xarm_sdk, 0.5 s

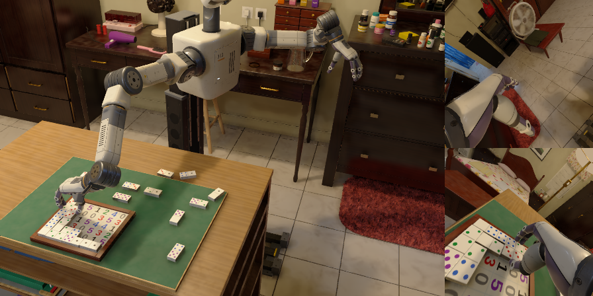R 127 -841 876, -23 -7 -97, -93 -28 24, 42, tips 15 18 124, 24 75 125, 6 75 125, -10 40 64, -21 39 59. L 569 214 1110, 0 0 -100, -100 0 0, 96, tips 15 12 123, 21 -106 124, 4 -106 125, -13 -107 122, -28 -104 102. Base. Camera 1151 -1399 1814, -50 67 -55, 80 60 2
right.set_servo_cartesian([127.3, -841.5, 876.2, 166.0, -0.1, -73.0])
right.set_gripper_position(376)
right.move_thumb(15.1, 17.9, 124.1)
right.move_index(23.8, 75.3, 125.4)
right.move_middle(6.5, 75.3, 125.1)
right.move_ring(-9.7, 40.4, 63.8)
right.move_little(-21.1, 39.0, 58.9)
left.set_servo_cartesian([569.4, 213.7, 1110.1, -180.0, 0.0, -90.0])
left.set_gripper_position(850)
left.move_thumb(15.0, 12.0, 123.1)
left.move_index(21.1, -105.6, 124.2)
left.move_middle(4.0, -106.2, 125.3)
left.move_ring(-12.6, -106.9, 121.5)
left.move_little(-28.1, -104.4, 102.2)
base.move(0.0, 0.0, 0.0)

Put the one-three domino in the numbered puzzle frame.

right.set_servo_cartesian([146.4, -749.5, 897.9, 171.6, 0.2, -74.0])
right.set_gripper_position(378)
right.move_thumb(15.2, 18.1, 124.1)
right.move_index(23.7, 76.0, 125.4)
right.move_middle(6.5, 75.4, 125.1)
right.move_ring(-9.7, 40.4, 65.2)
right.move_little(-20.7, 39.1, 59.1)
left.set_servo_cartesian([569.3, 214.1, 1110.0, -180.0, 0.0, -90.0])
